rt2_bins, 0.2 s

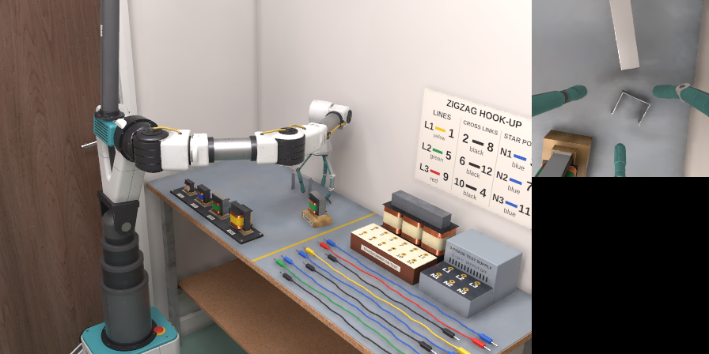R 686 -187 853, 0 0 -100, 88 -48 0, 91, tips 0 -52 199, 45 25 200, -45 26 200. Base. Camera -622 -1761 1837, 51 75 -42, 82 -57 0

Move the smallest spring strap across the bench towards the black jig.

0 128 128 122 128 128 134 122 128 128 128 128 128 128 128 128 128 128 128 128
